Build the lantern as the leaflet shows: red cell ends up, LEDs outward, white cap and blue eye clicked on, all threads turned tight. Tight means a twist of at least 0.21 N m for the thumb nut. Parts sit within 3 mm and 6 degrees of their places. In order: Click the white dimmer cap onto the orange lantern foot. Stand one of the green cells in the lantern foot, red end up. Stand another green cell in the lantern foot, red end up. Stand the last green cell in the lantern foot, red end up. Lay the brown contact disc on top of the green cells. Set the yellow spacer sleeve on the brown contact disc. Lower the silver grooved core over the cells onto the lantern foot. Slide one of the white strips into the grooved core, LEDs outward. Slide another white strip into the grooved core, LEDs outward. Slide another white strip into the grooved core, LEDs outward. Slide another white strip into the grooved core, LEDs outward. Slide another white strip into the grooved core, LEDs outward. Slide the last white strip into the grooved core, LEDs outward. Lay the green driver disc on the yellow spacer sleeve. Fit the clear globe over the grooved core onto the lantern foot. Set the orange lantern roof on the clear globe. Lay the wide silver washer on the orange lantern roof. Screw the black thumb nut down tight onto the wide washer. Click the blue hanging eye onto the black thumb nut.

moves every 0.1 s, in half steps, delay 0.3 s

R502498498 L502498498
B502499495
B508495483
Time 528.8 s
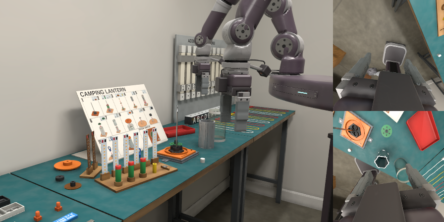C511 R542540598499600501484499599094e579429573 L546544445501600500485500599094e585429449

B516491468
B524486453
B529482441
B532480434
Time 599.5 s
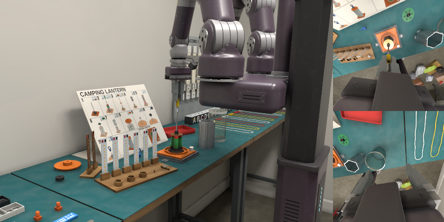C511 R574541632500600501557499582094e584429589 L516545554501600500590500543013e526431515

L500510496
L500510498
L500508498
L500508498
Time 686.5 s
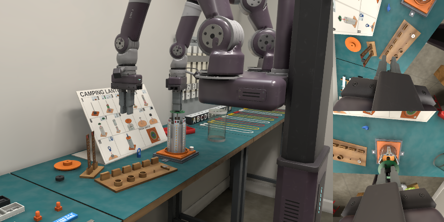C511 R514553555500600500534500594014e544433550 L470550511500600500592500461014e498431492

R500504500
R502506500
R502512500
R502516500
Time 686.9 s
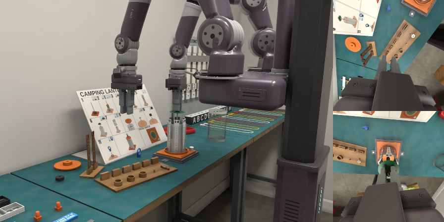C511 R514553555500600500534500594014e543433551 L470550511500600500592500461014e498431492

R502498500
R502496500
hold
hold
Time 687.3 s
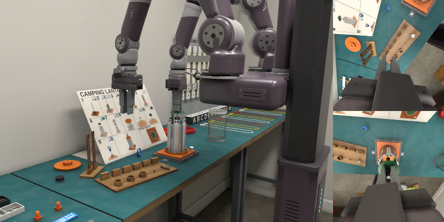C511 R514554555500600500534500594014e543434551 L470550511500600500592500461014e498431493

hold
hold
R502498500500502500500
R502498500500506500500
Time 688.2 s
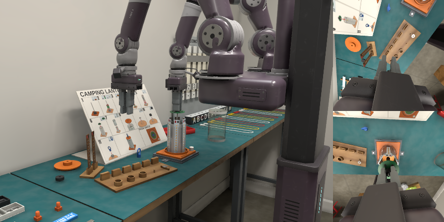C511 R513554555500600500538500593014e543433551 L470550511500600500592500461014e498431492

R504500498
R506500501
R504500502
R502498504
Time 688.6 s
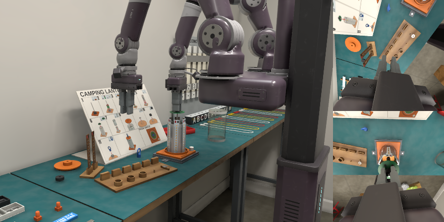C511 R513554555500600500538500592014e543434551 L470550511500600500592500461014e498431492

R500498502
R500500500
R500504500
R500508500
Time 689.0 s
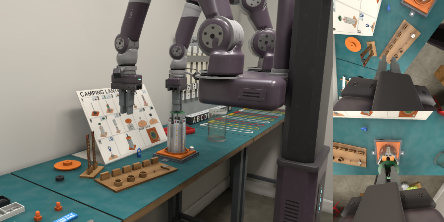C511 R513554555500600500538500592014e543434551 L470550511500600500592500461014e498431492

R502508500
R502508500
R502510500
R502510500
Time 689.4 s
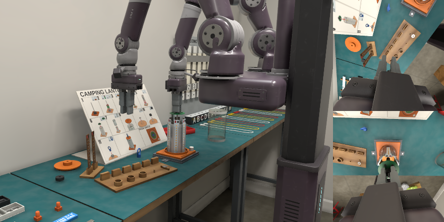C511 R513555555500600500538500592014e542435551 L470550511500600500592500461014e498431492

R502508500
R502508500
R502510500
R502510500
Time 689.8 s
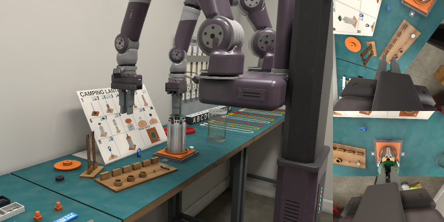C511 R513558555500600500538500592014e541436551 L470550511500600500592500461014e498431492

R502508500
R502508500
R502508500
R502508500
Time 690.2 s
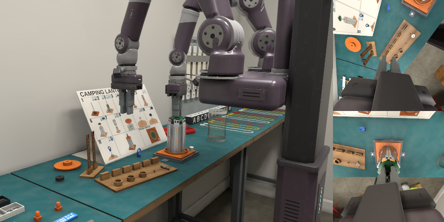C511 R513560555500600500538500592014e540438551 L470550511500600500592500461014e498431492

R502510500
R502510500
R502510500
R502508500
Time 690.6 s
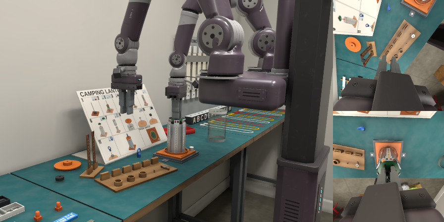C511 R513562555500600500538500592014e538440551 L470550511500600500592500461014e498431492

R502508500
R502508500
hold
hold
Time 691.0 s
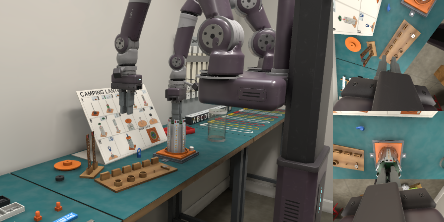C511 R513564555500600500538500592014e537442552 L470550511500600500592500461014e498431492

R502498500500500500500
hold
hold
hold
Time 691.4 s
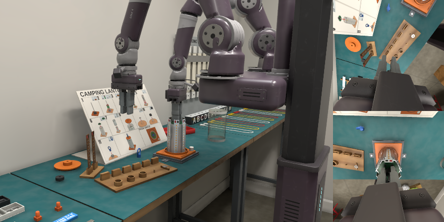C511 R513565555500600500538500592014e537442552 L470550511500600500592500461014e498431493

hold
R502500500500500500511
hold
hold
R502498500
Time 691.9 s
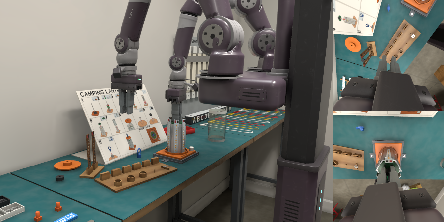C511 R513565555500600500538500592014e537442552 L470550511500600500592500461014e498431492

R502490498
R504476498
R504456498
R502432500
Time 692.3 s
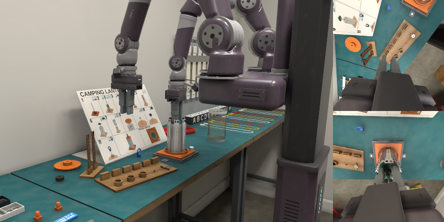C511 R513565555500600500538500592025e537441552 L470550511500600500592500461014e498431492

R502416500
R504410502
R518422520500506498500
R548452556500514498500
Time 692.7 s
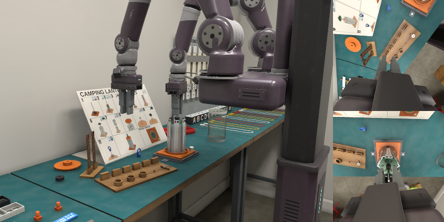C511 R513553555500600500538500592025e545431550 L470550511500600500592500461014e498431492

R571480584498522500500
R582500598500530500500
R585512600500534498500
R585516600502536498500
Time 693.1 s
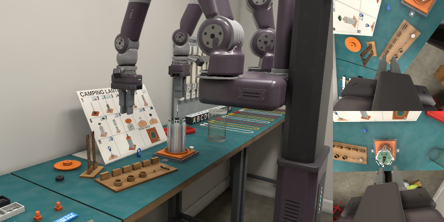C511 R520540563500600500545500590025e557423555 L470550511500600500592500461014e498431492

R585516600502538498500
R586516598502540498500
R585518600502540498500
R585520602502536498500
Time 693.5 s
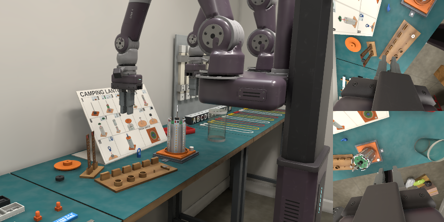C511 R538542585499600499565501576025e565423568 L470550511500600500592500461014e498431492

R582522596502532496500
R576528589502528496500
R562532571502520498500
R539532545504512498500
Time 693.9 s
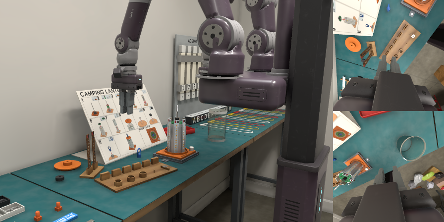C511 R555546606499600498584502555025e573427582 L470550511500600500592500461014e498431492

R520524522504508498500
R507512507
hold
R502498498
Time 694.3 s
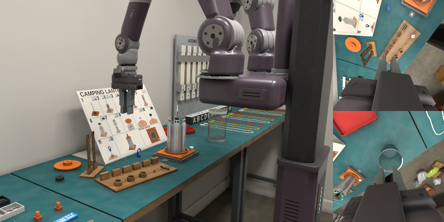C511 R566553619500600499590501544025e577433591 L470550512500600500592500461014e498431492

hold
R502498498500500500540
R500498498500500500540
R500498498500500500540
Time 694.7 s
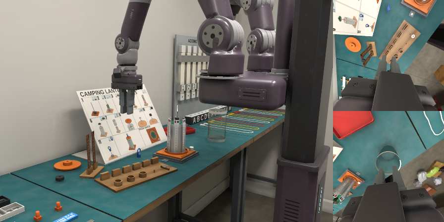C511 R567554620500600500590500543025e577434591 L470550511500600500592500461014e498431492

R500498498500500500536
hold
hold
R502506498
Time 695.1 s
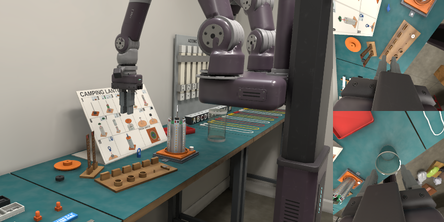C511 R567554620500600500590500543081e577434591 L470550512500600500592500461014e498431492

R502520498
R500534498
R500550496
R500554496
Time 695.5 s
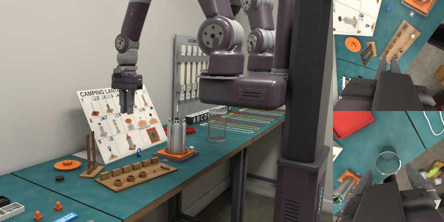C511 R567555620500600500590500543094e576435593 L470550511500600500592500461014e498431492

R500544498
R502528498
R502512498
hold
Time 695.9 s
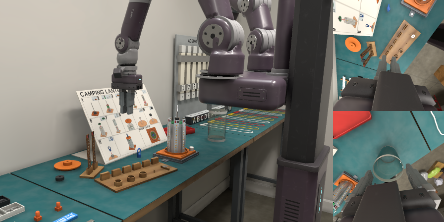C511 R567566620500600499590500543094e574443598 L470550512500600500592500461014e498431492

hold
hold
R500498498500500500495
hold
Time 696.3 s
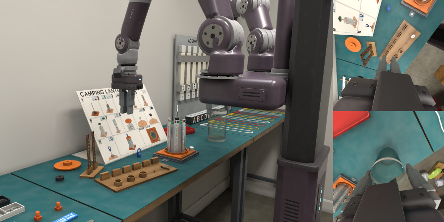C511 R567569620500600500590500543094e574445599 L470550511500600500592500461014e498431492

R500498498500500500495
hold
R500498498500500500495
hold
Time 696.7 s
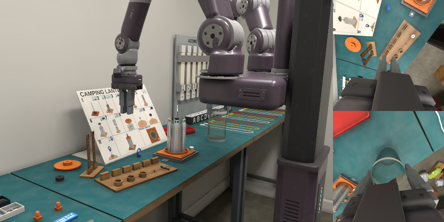C511 R567569620500600500590500543085e574445599 L470550512500600500592500461014e498431492

R500496498
R500482496
R497464494502498500500
R483442476500492500500
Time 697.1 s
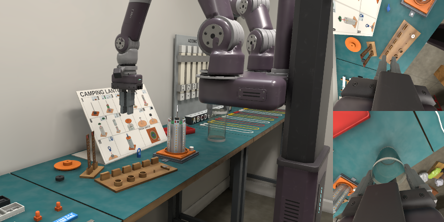C511 R567569620500600499590500543085e574445599 L470550512500600500592500461014e498431492

R465426452500486500500
R449420434500480500500
R438420423498474500500
R433420416498470500500
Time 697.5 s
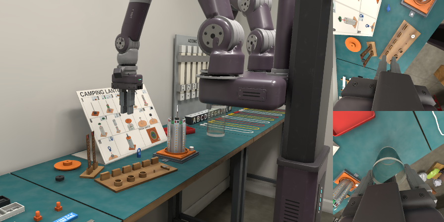C511 R563557615500600500588499548085e573435591 L470550512500600500592500461014e498431492

R433422414498468502500
R433424414498466502500
R433426416498466502500
R433424416498464502500
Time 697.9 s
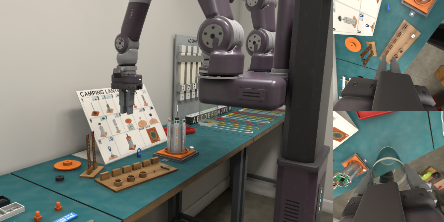C511 R548540598501600501576499565085e570422571 L470550511500600500592500461014e498431492

R433424416498464502500
R433424416498466500500
R433426416496470500500
R431428416496472502500
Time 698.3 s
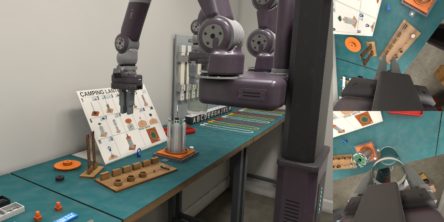C511 R534524580500600501556499583085e573415555 L470550511500600500592500461014e498431493

R429434416498474502500
R446474429498482502500
R461520449498488502500
R479556473
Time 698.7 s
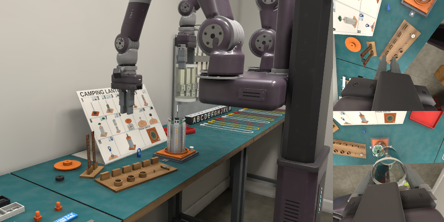C511 R519509562501600501538499593085e574412548 L470550511500600500592500461014e498431493

R495576491
R502570498500500500500
R504548498
R504526498
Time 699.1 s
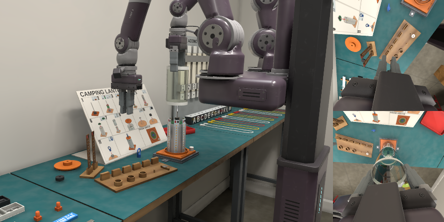C511 R513519555500600500533500594085e565416548 L470550511500600500592500461014e498431493

hold
hold
hold
hold
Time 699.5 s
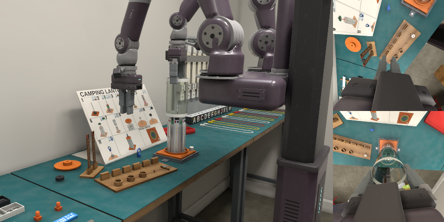C511 R513526555500600500533500594085e561418548 L470550511500600500592500461014e498431492

hold
R502500500
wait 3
R502510500
R502522500
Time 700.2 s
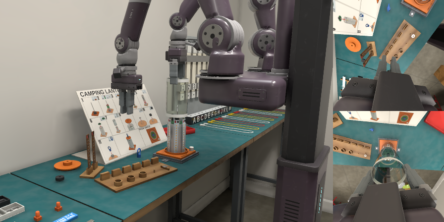C511 R513526555500600500533500594085e560418548 L470550511500600500592500461014e498431492

R502530500500500500500
R502534498
R504542498
R504548500
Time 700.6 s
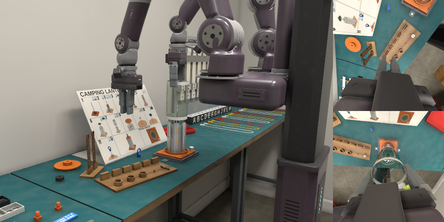C511 R513531555501600500533500594085e558420549 L470550511500600500592500461014e498431492

R502562500
R502574500
R502578500
R502574498
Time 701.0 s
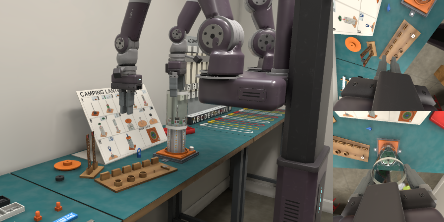C511 R513542555501600500533500594085e550426550 L470550511500600500592500461014e498431492

R502556498
R504536498
R504516500
hold
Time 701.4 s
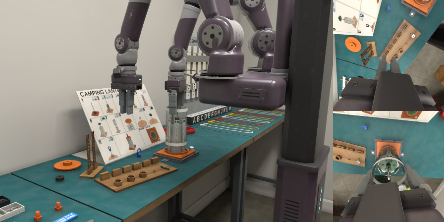C511 R513558555501600500533500594085e540437551 L470550511500600500592500461014e498431492

hold
hold
R502500498
R502504498
R504508498
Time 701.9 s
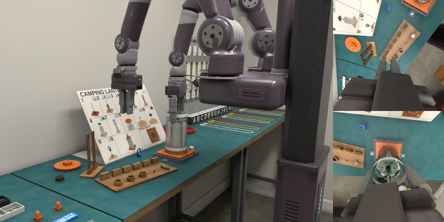C511 R513561555501600500533500594085e539439551 L470550511500600500592500461014e498431492

R504510500
R502508500
R500508500
R502506500
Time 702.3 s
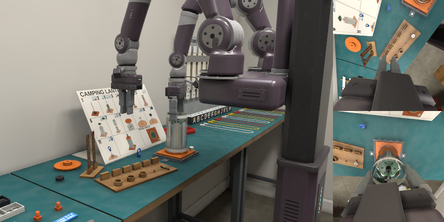C511 R514563555501600500533500594085e538440551 L470550511500600500592500461014e498431492

hold
R502498500
hold
hold
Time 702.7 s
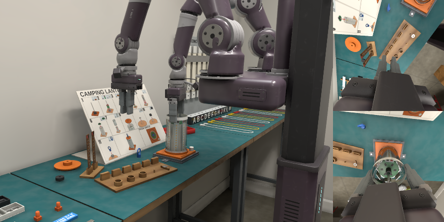C511 R513564555500600500533500594085e537441552 L470550511500600500592500461014e498431492

hold
hold
hold
R502498498500500500510 L502498500500500500533
hold
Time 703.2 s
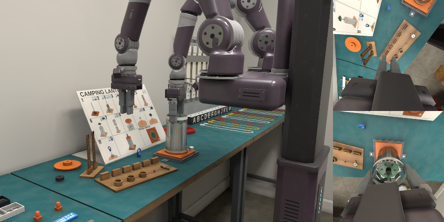C511 R513564555501600500533500594085e537441552 L470550511500600500592500461014e498431492

hold
hold
R504490500 L494500499
R504474500 L480504502500496500500
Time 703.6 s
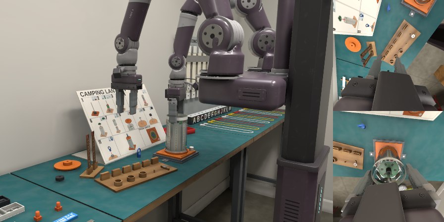C511 R513564555501600500533500594094e537441551 L470550511500600500592500461047e498431492

R500450500 L455510505500490500500
R500428500 L429518508500484500500
R511422511 L406524510500476502500
R528426533 L390528512500468502500
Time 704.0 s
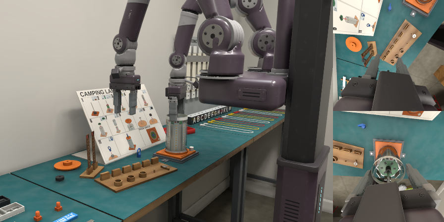C511 R514560555501600500533500594094e541436551 L467551512500600500593500463047e495433493

R547446562 L384530513500464502500
R565474588 L384534513502462502500
R577494601 L388544512502462502500
R583502604 L394556512500464502500
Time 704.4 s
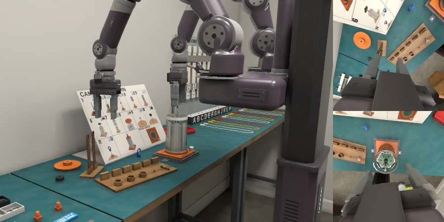C511 R517544560500600500533500594094e553425554 L445557514501600500598499482047e482446494

R581504604 L414570510500468504500
R579506603 L443582506502476504500
R578510597 L470574503502486504500
R572518591502500500500 L490556501
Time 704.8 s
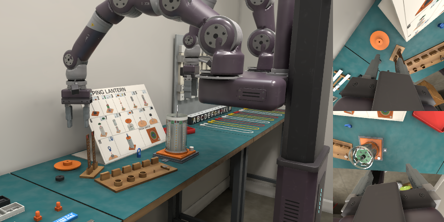C511 R533543582500600499533501594094e562424566 L422568517501600500600499508047e469469495

R558524575 L498532500
R537528546 L500512500500498502500
R520522522
R509510507
